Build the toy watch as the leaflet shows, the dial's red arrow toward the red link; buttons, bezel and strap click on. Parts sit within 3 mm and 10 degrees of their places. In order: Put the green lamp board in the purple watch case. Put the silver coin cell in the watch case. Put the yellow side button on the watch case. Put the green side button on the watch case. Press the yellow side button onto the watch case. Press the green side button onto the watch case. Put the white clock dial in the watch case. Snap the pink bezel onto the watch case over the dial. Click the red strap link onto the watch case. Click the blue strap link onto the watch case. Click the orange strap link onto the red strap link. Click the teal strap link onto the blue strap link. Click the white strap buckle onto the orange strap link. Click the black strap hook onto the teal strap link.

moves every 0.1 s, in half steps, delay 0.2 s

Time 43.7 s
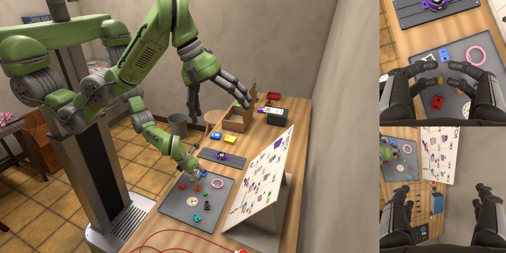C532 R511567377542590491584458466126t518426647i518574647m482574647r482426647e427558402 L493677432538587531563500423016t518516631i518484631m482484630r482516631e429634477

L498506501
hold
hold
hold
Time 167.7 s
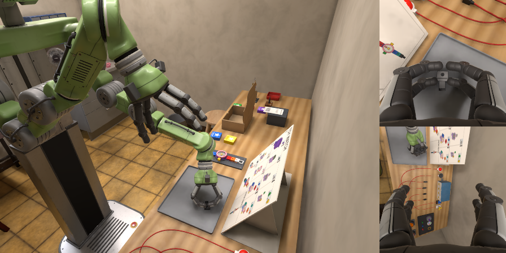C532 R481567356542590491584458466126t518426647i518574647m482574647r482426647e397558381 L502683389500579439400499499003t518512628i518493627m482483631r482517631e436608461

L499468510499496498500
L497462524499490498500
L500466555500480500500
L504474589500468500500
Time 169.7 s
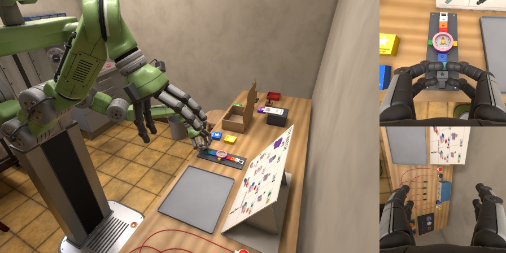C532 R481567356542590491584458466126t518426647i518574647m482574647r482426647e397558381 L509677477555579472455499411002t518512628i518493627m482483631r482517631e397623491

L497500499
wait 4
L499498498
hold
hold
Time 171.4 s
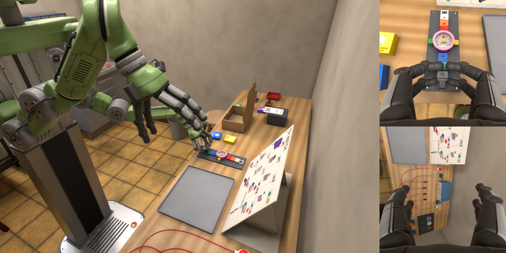C532 R481567356542590491584458466126t518426647i518574647m482574647r482426647e397558381 L509679477555579472455500411002t518512628i518493627m482483631r482517631e397624491

L499506498
L497506499
L498504501
L498504501
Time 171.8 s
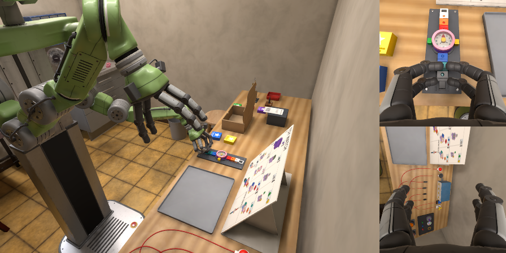C532 R481567356542590491584458466126t518426647i518574647m482574647r482426647e397558381 L510680477555579472454500411002t518512628i518493627m482483631r482517631e398624491

L497504499
hold
hold
hold
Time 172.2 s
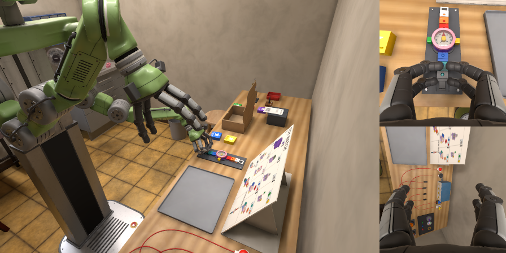C532 R481567356542590491584458466126t518426647i518574647m482574647r482426647e397558381 L510681477555579472454500411002t518512628i518493627m482483631r482517631e398624491

hold
L497498499
hold
L497498499
hold
L497500499
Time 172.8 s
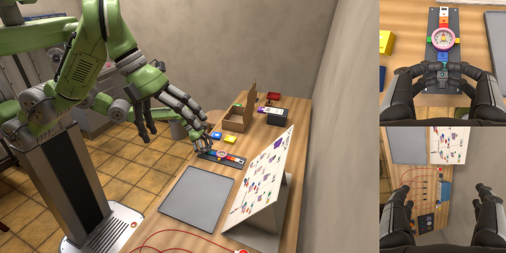C532 R481567356542590491584458466126t518426647i518574647m482574647r482426647e397558381 L510681477555579472454500411002t518512628i518493627m482483631r482517631e398624491

hold
hold
L498498501500502500500
hold
hold
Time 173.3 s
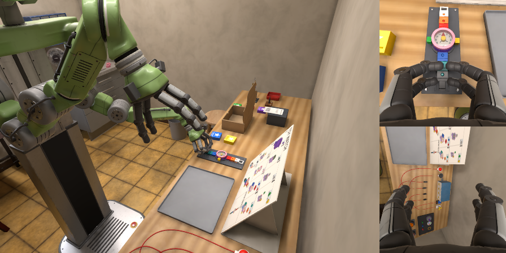C532 R481567356542590491584458466126t518426647i518574647m482574647r482426647e397558381 L510681477555579472454500411002t518512628i518493627m482483631r482517631e398624491

hold
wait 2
L497500499
hold
hold
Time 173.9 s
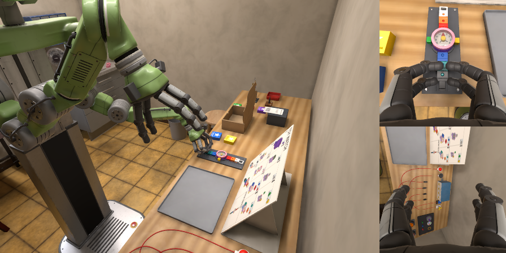C532 R481567356542590491584458466126t518426647i518574647m482574647r482426647e397558381 L510681477554579471454500411002t518512628i518493627m482483631r482517631e398624492

hold
L498498501i500499500m500509496r500491496
L498496501t500503501i500495501m500505497r500495497
Lt500506502i500490503m500500499r500500499
L499494498t500506502i500489503m500498499r500502499
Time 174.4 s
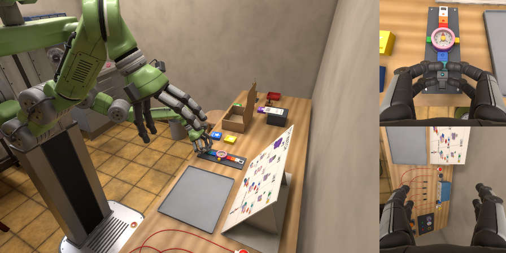C532 R481567356542590491584458466126t518426647i518574647m482574647r482426647e397558381 L509681477554579471454500411003t518512628i518493627m482483631r482517631e398624492

L503490496m500498500r500503500
L505488497t500502501
L504492498r500501500
hold
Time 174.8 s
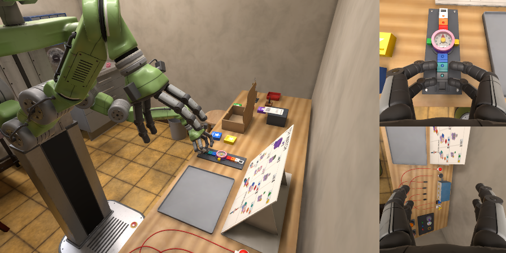C532 R481567356542590491584458466126t518426647i518574647m482574647r482426647e397558381 L510680477554579471454500411020t518518630i518482630m482481630r482519630e399624491

L499496498
hold
hold
hold
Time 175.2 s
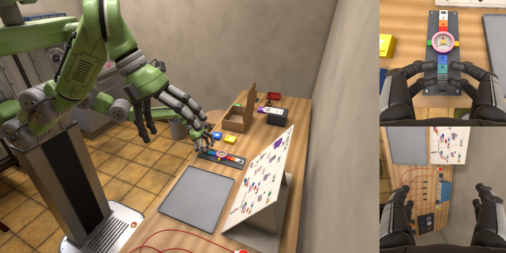C532 R481567356542590491584458466126t518426647i518574647m482574647r482426647e397558381 L511680476554579471454500411022t518519631i518481630m482481630r482519630e399624491

L504498498t500494500i500505500m500505500r500495500
L509498495
L507500496m500505500r500495500
L501502497t500497500i500505500m500505500r500495500
L497502499t500497500i500504500m500505500r500495500
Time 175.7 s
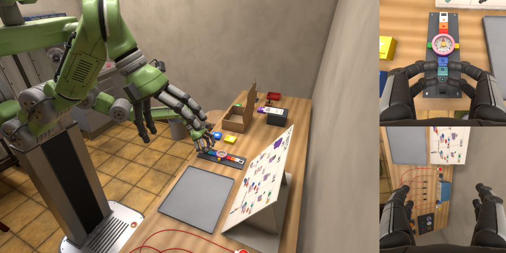C532 R481567356542590491584458466126t518426647i518574647m482574647r482426647e397558381 L512680476554579471454500411013t518514631i518485630m482485631r482515630e401623491

L497506499t500497500
L497514499t500499499i500503499m500503499r500497499
L497522499t500497498i500506497m500506497r500494497
L496532500t500496497i500508496m500508496r500492496
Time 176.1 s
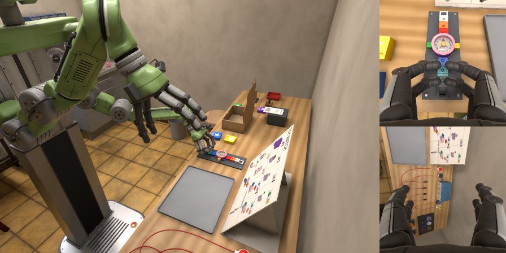C532 R481567356542590491584458466126t518426647i518574647m482574647r482426647e397558381 L513681476555579471454500411005t518511631i518489630m482490630r482510630e401624491

L494540501m500506498r500494498
L493544499t500502502i500496503m500496505r500504505
L493548499t500502502i500495503m500495505
Lm500494506r500505506
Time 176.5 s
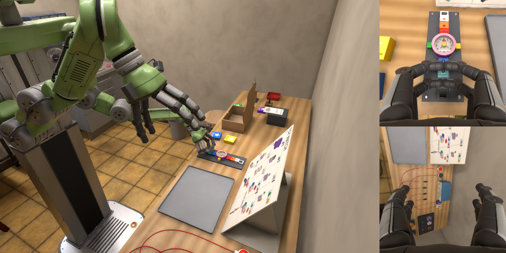C532 R480567356542590491584457466126t518426647i518574647m482574647r482426647e397558381 L513682476556578471454501411000t518508629i518495628m482494626r482506626e402624491

Lm500494507
Lm500493507r500506507
Lm500492508r500507508
L491542500t500503500i500496500m500486510r500513511
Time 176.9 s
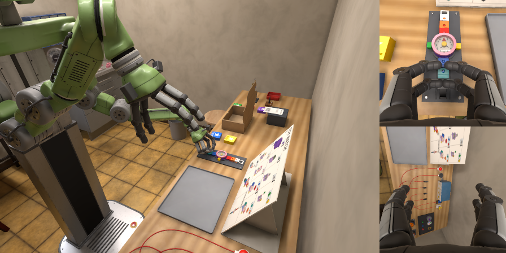C532 R480567356542590491584457466126t518426647i518574647m482574647r482426647e397558381 L513682476556578472454501411003t518510630i518490630m482494625r482506625e403624491

L491522500t500509500i500491500m500478510r500521511
L491498500t500514500i500486500m500469509r500531510
L494484501t500517501i500483500m500461506r500540507
L497476499t500514500i500485500m500468501r500537501
L497464499i500491500m500496497r500507497
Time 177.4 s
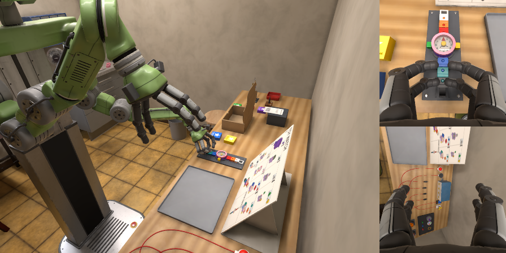C532 R481567356542590491584458466126t518426647i518574647m482574647r482426647e397558381 L512681476554579472454500411020t518518631i518483630m482482631r482516631e402624491

L494460497m500509497r500491496
L495430487m500512498r500486498
L498404467498500496500m500507499
L498414435497498495500r500496499
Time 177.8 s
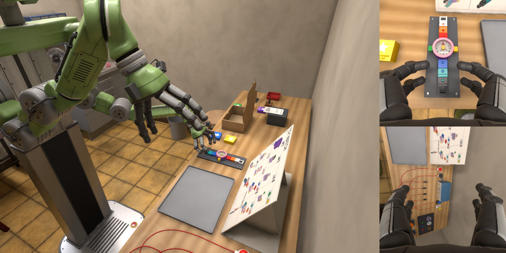C532 R481567356542590491584458466126t518426647i518574647m482574647r482426647e397558381 L512675475554579471454500411047t518532631i518469631m482461632r482541632e401622491

L497440403497496495500
L495468388496494493500
L495486384497494490500
L494496387495494491500
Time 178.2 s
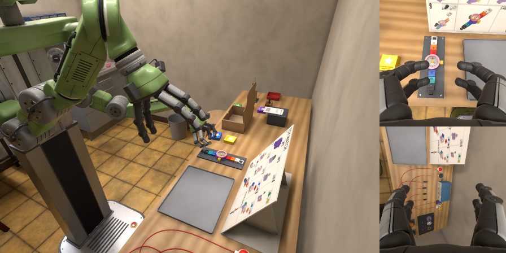C532 R481567356542590491584458466126t518426647i518574647m482574647r482426647e397558381 L512658462557577471455500411048t518532631i518468631m482467631r482532631e399618488

L494498394495496491500
L496498422496498493500
L497498454498498496500
L497500481
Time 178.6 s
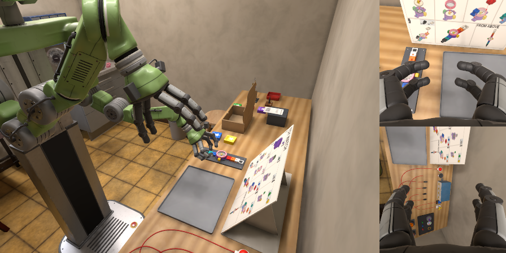C532 R481567356542590491584458466126t518426647i518574647m482574647r482426647e397558381 L512656438563572472459500409048t518532631i518468631m482467631r482532630e400618482

L498500496
hold
hold
L498500501499500498500
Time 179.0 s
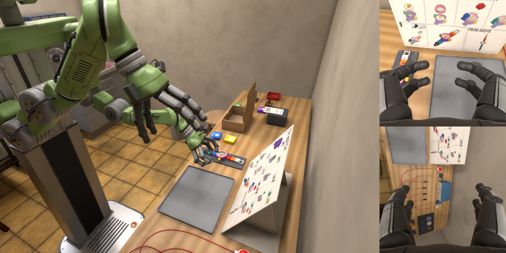C532 R481567356542590491584458466126t518426647i518574647m482574647r482426647e397558381 L512657431565571472460500408048t518532631i518468631m482467631r482532630e401618480

hold
hold
hold
hold
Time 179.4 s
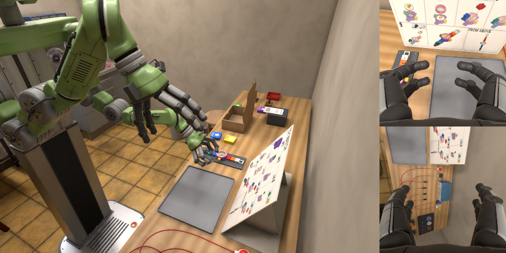C532 R481567356542590491584458466126t518426647i518574647m482574647r482426647e397558381 L512657431565570472460500408048t518532631i518468631m482467631r482532630e400618480

hold
hold
hold
hold
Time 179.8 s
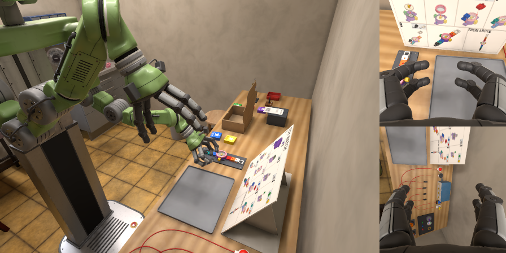C532 R481567356542590491584458466126t518426647i518574647m482574647r482426647e397558381 L512657431565570472460500408048t518532631i518468631m482467631r482532630e400619480

hold
hold
hold
hold
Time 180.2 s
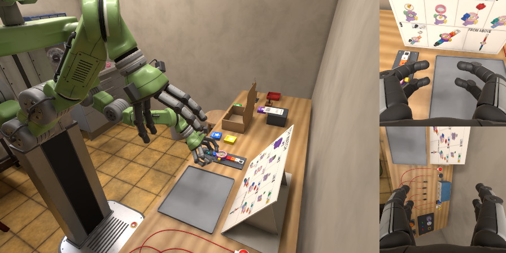C532 R481567356542590491584458466126t518426647i518574647m482574647r482426647e397558381 L512657431565570472460500408048t518532631i518468631m482467631r482532630e400619480

done
